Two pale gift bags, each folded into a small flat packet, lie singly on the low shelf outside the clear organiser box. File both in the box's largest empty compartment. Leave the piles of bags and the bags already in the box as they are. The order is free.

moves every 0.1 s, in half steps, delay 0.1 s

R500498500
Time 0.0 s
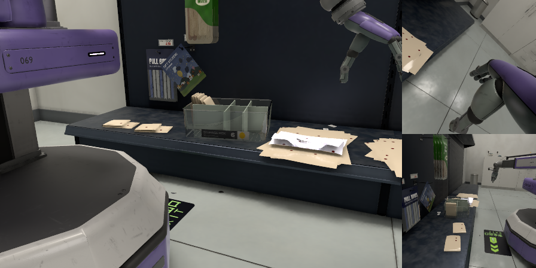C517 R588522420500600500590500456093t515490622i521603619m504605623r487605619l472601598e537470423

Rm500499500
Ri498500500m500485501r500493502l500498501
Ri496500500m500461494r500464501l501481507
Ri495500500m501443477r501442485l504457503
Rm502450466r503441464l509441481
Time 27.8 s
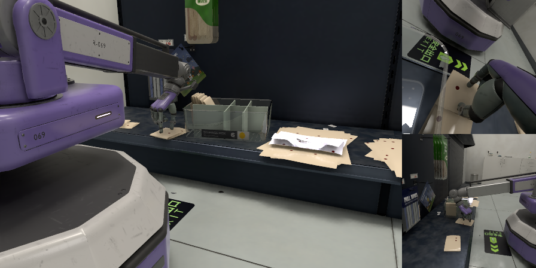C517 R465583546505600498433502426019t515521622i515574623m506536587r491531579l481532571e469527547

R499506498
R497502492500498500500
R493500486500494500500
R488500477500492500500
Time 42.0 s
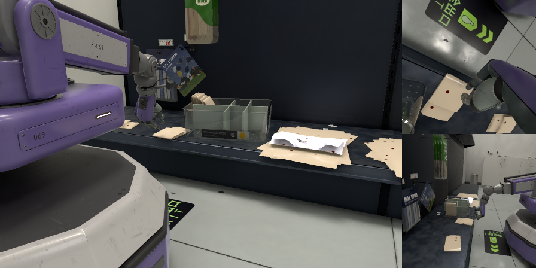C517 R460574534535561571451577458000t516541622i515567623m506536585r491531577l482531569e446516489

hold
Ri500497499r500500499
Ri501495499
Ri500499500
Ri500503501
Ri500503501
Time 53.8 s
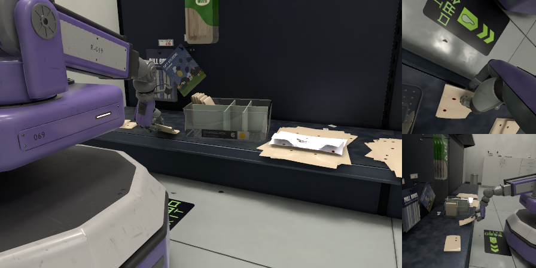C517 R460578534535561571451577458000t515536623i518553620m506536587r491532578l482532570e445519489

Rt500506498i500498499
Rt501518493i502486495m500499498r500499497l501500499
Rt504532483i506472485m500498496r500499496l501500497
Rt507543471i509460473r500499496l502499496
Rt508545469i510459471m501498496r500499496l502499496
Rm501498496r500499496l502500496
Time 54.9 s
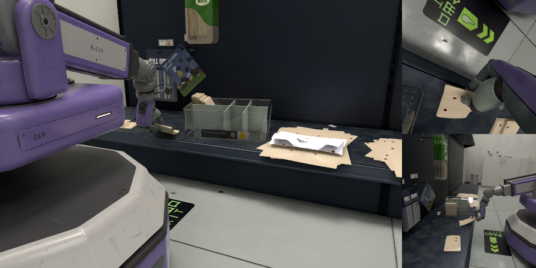C517 R460578534535561571451577458000t515538623i517553620m506534582r492529570l484530560e445519489

Rm500499496r500500496l501501499
Rm500499496r500500496l501501499
Rm500499496r500500496l500501499
Rm500499496
Rm500499496r500500497
Rm500499496
Rm501499496
Rm501499496
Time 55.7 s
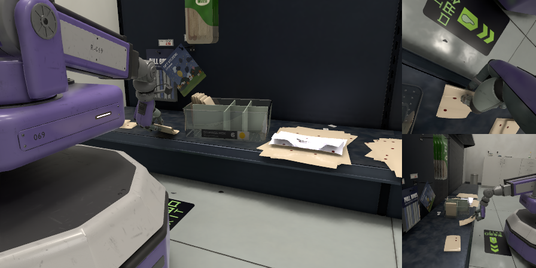C517 R460578534535561571451577458000t515539622i517553620m506533575r492529564l483531557e445519489

Rm500499496
hold
Rm500500498
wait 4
R500492500t507540474i508463476
R500484500500502500500t506537478i507466480
R501468508493508504500t505534481i506469482
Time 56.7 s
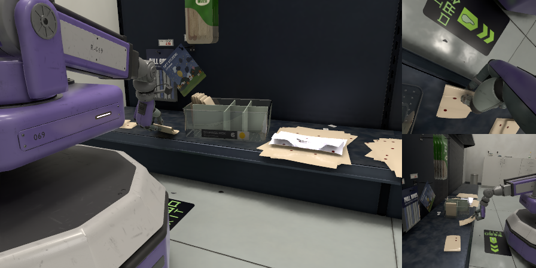C517 R460578534535561571451577458000t515539622i517553620m507532570r492529564l483531557e445519489

R503454516487514506500t505532483i506470484
R503454522482518508500t505531484i506472485
R504454524482518508500t504530485i505473486
R505452526482520508500
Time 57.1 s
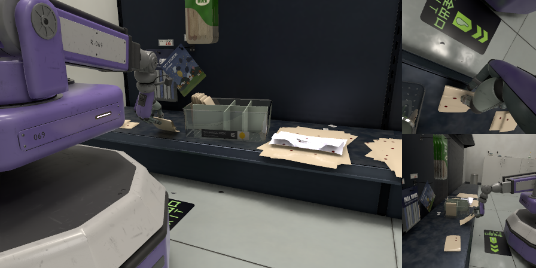C517 R460572536538567563446572457000t515538623i517553620m507532570r492529564l483531557e446513495

R505452526480522511500t504529486i505474487
R504450524480524511500i505475487
R504450524480526511500t504528486i505475488
R504448524480530511500
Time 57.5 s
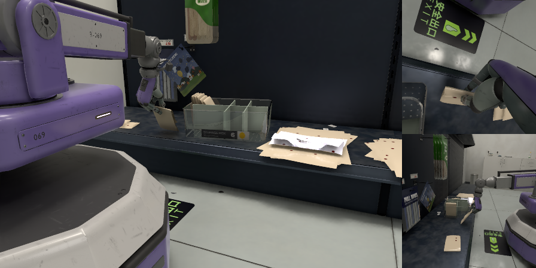C517 R461563540541577549435562456000t514538623i517553620m507532570r492529564l483531557e449504506

R504450524479532512500
R504452524479532513500i505476488
R504452524481532513500
R503454522482532515500
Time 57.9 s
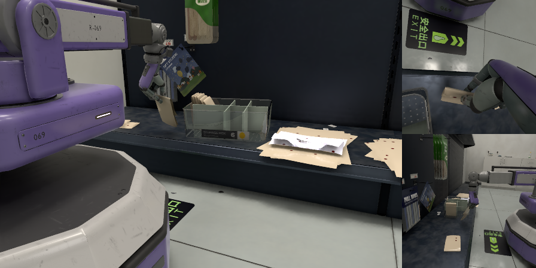C517 R462554544543586529422551463000t514538623i517553620m507532570r492529564l483531557e453496519

R505456520483530512500
R505470513491522510500
R502484506495510504500
hold
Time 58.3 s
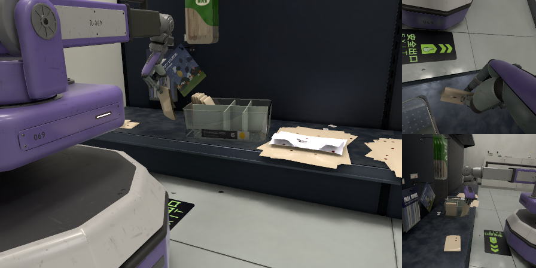C517 R462547547539591512413541474000t514538623i517553620m507532570r492529564l483531557e458490528

hold
hold
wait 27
R503478497506514506500
R506458492512528511500
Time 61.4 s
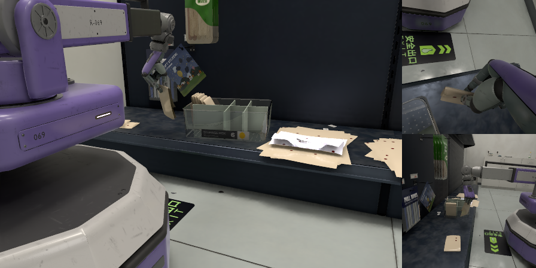C517 R462546547539591511412540475000t514538623i517553620m507532570r492529564l483531557e458489528

R509438489518542515500
R512418485524554519500
R514398480529568524500
R517378477535584528500
R500498500500500500500
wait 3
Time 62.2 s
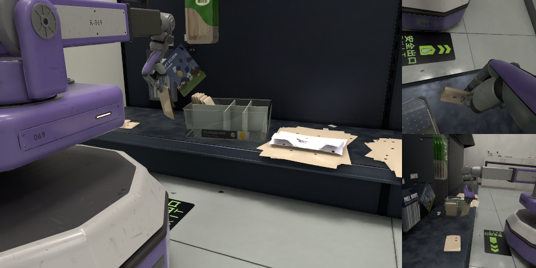C517 R462546547539591511412540475000t514538623i517553620m507532570r492529564l483531557e458489528

hold
R500494500503502501500
R502490499503506503500
R501484497503510503500
R503478497506514506500
R504468494507520508500
R506462494510524509500
R506460494
R506460494510526509500
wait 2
Rt504528486
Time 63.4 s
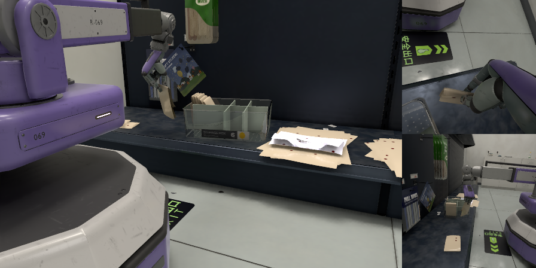C517 R462546548538592511410539479000t515538623i517552620m507532570r492529564l483531557e459489528

R509462490t503526488i504479490
R509458490509520508500t503525489i504480491
R511454488509524508500t503524489i504481491
R513448487511526509500i503482492
R514434485515534512500t503523490i503483492
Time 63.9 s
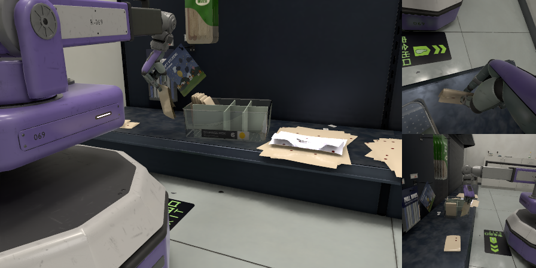C517 R461545548537592510410538481000t514537623i517552620m507532570r492529564l483531557e459489527

R518414479520546514500
R521396476525558517500i503483493
R526378470530568519500t503523490l501500500
R533366466532578519500
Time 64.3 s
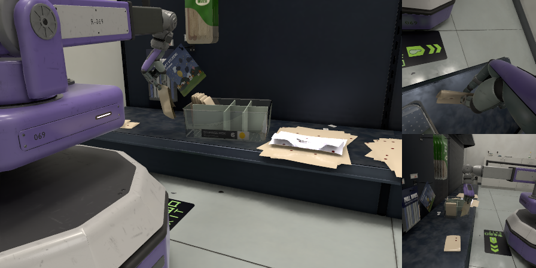C517 R461544548535593511408536488000t514536624i518552620m507533570r492529565l483531557e460487525

R539354459534590520500
R501494497500500500500
hold
hold
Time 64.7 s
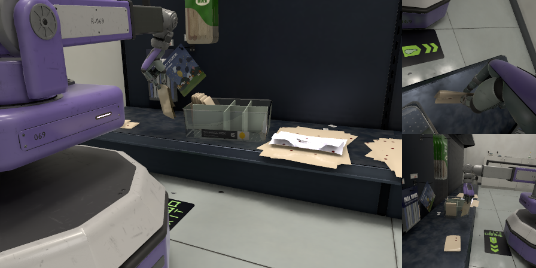C517 R460543549534593512407535492000t515537623i518553620m507533570r492529565l483531557e460487524

hold
hold
R504502494494488496500
R508508491490478491500t502519492i502484494
